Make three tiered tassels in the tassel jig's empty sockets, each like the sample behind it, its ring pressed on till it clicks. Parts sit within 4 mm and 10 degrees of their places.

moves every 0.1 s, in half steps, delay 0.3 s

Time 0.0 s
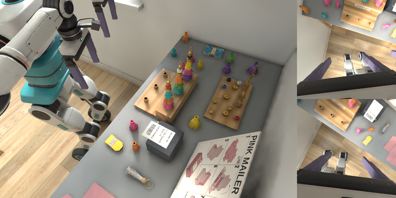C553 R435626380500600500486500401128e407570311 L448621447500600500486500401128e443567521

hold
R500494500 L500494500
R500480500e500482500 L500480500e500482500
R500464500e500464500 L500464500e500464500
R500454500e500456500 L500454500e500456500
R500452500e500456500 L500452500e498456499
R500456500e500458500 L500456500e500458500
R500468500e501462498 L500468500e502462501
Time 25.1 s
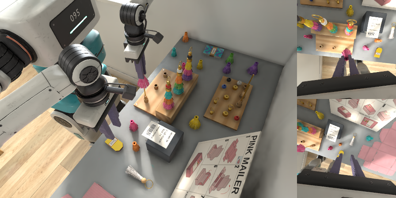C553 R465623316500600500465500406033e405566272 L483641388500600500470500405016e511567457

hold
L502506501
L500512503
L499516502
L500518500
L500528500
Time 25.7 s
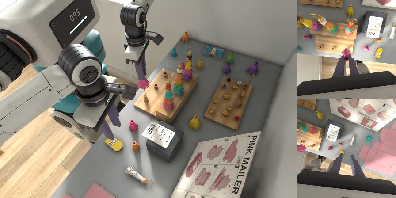C553 R465623316500600500465500406033e405566272 L483643388500600500470500405016e511568457

L500542500
L498560499e502524494
L501574498
L500578500
L500574500
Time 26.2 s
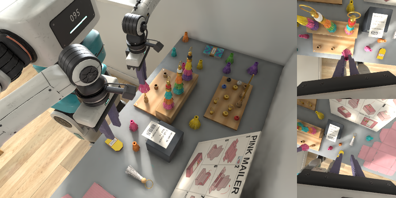C553 R465623316500600500465500406033e405566272 L483653388500600500470500405016e512573456

L500558500
L500540500
L500520500
L500506500
hold
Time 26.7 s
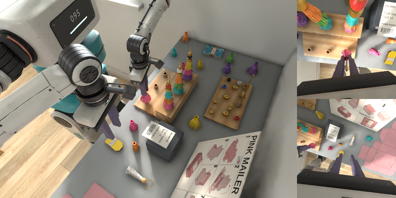C553 R465623316500600500465500406033e405566272 L483671388500600500470500405016e512583454

hold
L500500500500500500517
hold
hold
hold
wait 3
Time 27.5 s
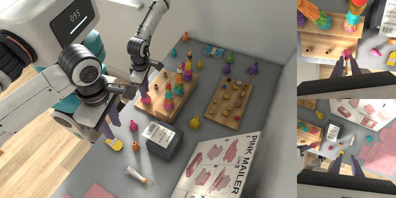C553 R465623316500600500465500406033e405566272 L483672388500600500470500405033e512583454

hold
L500470500
L500438500
L502414501e501450511
L503402505e498440511
L511406512e497446524
L517420523500496500500e495456536
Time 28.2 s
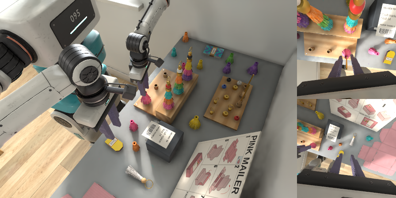C553 R465623316500600500465500406033e405566272 L483663388500600500470500405033e512577456

L527442536500490500500
L536462550501486498500
L546486563501478496500
L554504576500470494500
L557520587500466494500
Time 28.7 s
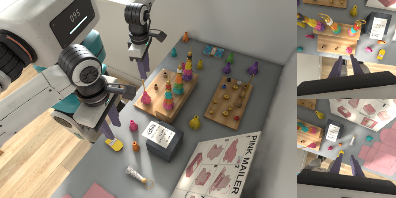C553 R465623316500600500465500406033e405566272 L488641394501600499475500403033e511566468

L556528591501464493500
L552528593501464493500e465512589
L551526594502464491500e460510589
L548522597502462491500e454514584
L547520599504462493500
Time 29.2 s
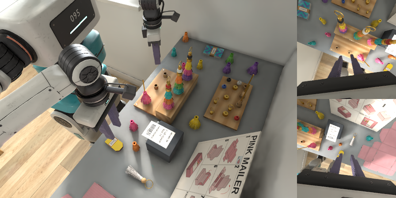C553 R465623316500600500465500406033e405566272 L503645417506600500505500400033e504570494

L547518599504464493500
L545520600504464493500
L544520599504464493500
L544520599505464494500
L545520600505464494500
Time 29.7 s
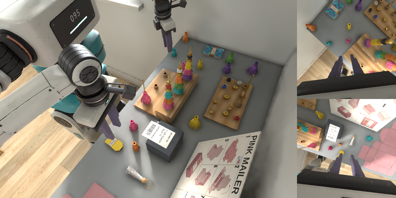C553 R465623316500600500465500406033e405566272 L516651444513599505539500408033e489575515

L547522599507464492500
L547524599508464494500
L547522599507464495500
L545524597504468495500
L547526596504474495500
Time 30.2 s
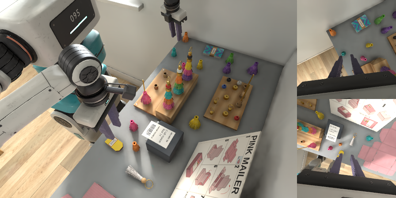C553 R465623316500600500465500406033e405566272 L529657472515598514568500427033e478578525

L545528592505482497500
L541528584503492497500
L532526564
Re502500501 L520524541e501496498
L511520518
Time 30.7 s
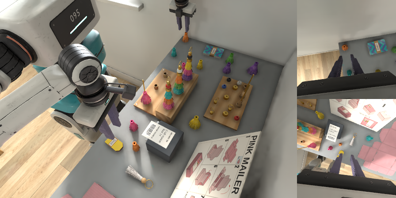C553 R465623316500600500465500406033e405566272 L541664498513597522584501446033e474580527

L505514504
L498510499
hold
hold
hold
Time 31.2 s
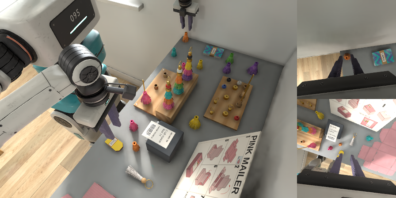C553 R465623316500600500465500406033e405566272 L545670506514597522584500446033e474580527

L500510500500500500497
L498520499500500500496
L498528499
L500530500
L500526500
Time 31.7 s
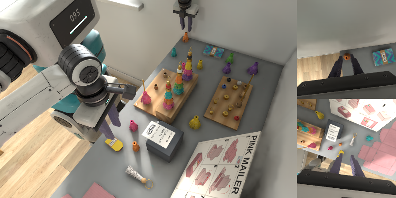C553 R465623316500600500465500406033e405566272 L545672506514597522584500446033e475580527

L500518500500500500497
L500508500
hold
hold
L500500500500500500497
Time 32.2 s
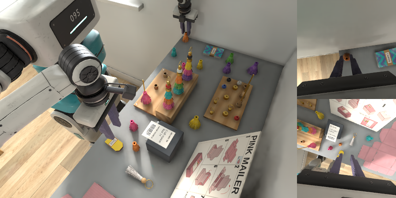C553 R465623316500600500465500406033e405566272 L545678506514597522584500446026e477581525

L500500500500500500496
hold
L500500500500500500497
hold
L500500500500500500497
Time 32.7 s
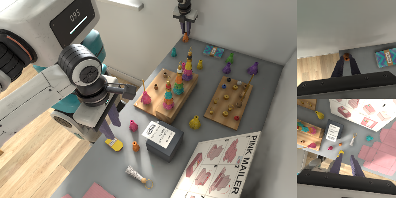C553 R465623316500600500465500406033e405566272 L545678506514597522584500446022e477581525

hold
L500500500500500500497
hold
hold
hold
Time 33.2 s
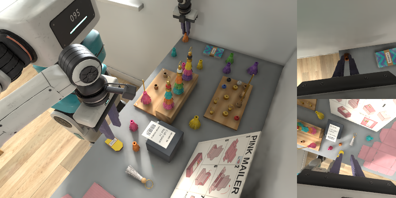C553 R465623316500600500465500406033e405566272 L545678506514597522584500446016e477581525

hold
L494474489500502500500
L485446474500506500500
L476430455500514500500
L464426437500522500500
L458432426500530500500
L457438421502534501500
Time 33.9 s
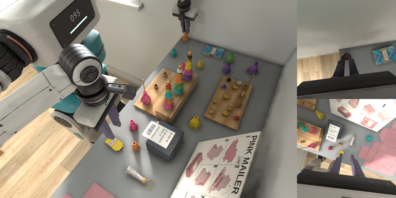C553 R465623316500600500465500406033e405566272 L543670502515597521582500443015e473580528

L457446415500536503500
L455452408500538503500
L455458405499538502500
L456462404499536502500e532484478
L455468403499536502500e543478469
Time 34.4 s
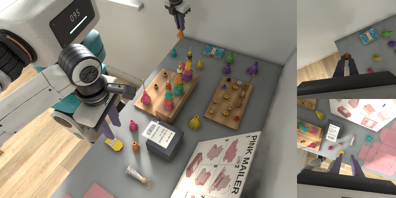C553 R465623316500600500465500406033e405566272 L531652480521596516561500421015e473578528

L455472403500536500500e549478465
L455474403500536500500e554476456
L453476401499536502500
L452478400500536503500
L453480398499536502500
